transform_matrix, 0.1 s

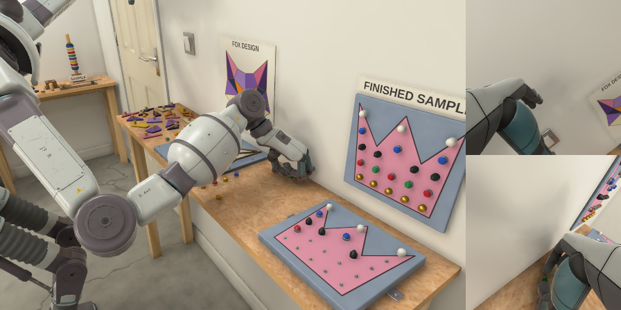R 759 -483 846, 15 10 -98, 51 -86 0, 7, tips 24 39 133, 26 78 135, 8 54 93. L 562 94 1345, 36 3 -93, -93 1 -36, 119, tips 22 14 152, 30 -130 154, 6 -130 154. Base. Camera 249 -1147 1346, 39 80 -46, 89 -45 -3
right matrix: 0.845 0.513 0.154 0.759 0.504 -0.859 0.096 -0.483 0.182 -0.004 -0.983 0.846; gripper: 0.007; thumb: 0.024 0.039 0.133; index: 0.026 0.078 0.135; middle: 0.008 0.054 0.093
left matrix: 0.007 -0.934 0.357 0.562 -0.999 0.005 0.034 0.094 -0.034 -0.357 -0.933 1.345; gripper: 0.119; thumb: 0.022 0.014 0.152; index: 0.030 -0.130 0.154; middle: 0.006 -0.130 0.154
base: 0.000 0.000 0.000

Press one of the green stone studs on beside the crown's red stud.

right matrix: 0.844 0.512 0.157 0.758 0.503 -0.859 0.096 -0.484 0.184 -0.002 -0.983 0.841; gripper: 0.003; thumb: 0.024 0.042 0.133; index: 0.026 0.075 0.135
left matrix: 0.007 -0.934 0.358 0.561 -0.999 0.005 0.034 0.094 -0.034 -0.358 -0.933 1.345
